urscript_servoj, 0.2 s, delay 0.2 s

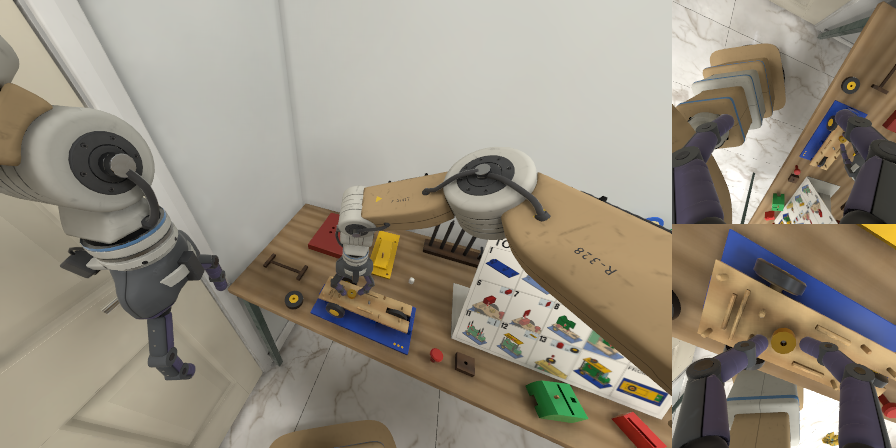R joints 96 -5 -128 65 -56 19 -100, 446 -99 839, 1 0 -100, -10 -99 0, 30, tips 0 -24 146, 0 23 146. L joints 135 21 -98 128 -70 37 16, 270 150 1095, 1 0 -100, 100 -8 1, 100, tips 0 59 146, 0 -58 146. Torso joints 518. Base. Head -7 41. Camera 105 -10 1396, 75 -9 -66, -12 -99 0
servoj([1.6690, -0.0849, -2.2328, 1.1338, -0.9779, 0.3325, -1.7408]) # right
rq_move(194) # right
set_thumb([0.000, -0.024, 0.146]) # right
set_index([0.000, 0.023, 0.146]) # right
servoj([2.3599, 0.3738, -1.7080, 2.2333, -1.2183, 0.6435, 0.2715]) # left
rq_move(52) # left
set_thumb([0.000, 0.059, 0.146]) # left
set_index([0.000, -0.058, 0.146]) # left
set_torso([0.518])
set_base([0.000, 0.000, 0.0000])
set_head([-0.1240, 0.7132])

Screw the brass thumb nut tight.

servoj([1.6947, -0.1050, -2.3346, 1.1695, -0.8627, 0.3679, -2.5934]) # right
servoj([2.3545, 0.3735, -1.7094, 2.2362, -1.2171, 0.6375, 0.2736]) # left
set_torso([0.520])
set_base([0.000, 0.000, 0.0001])
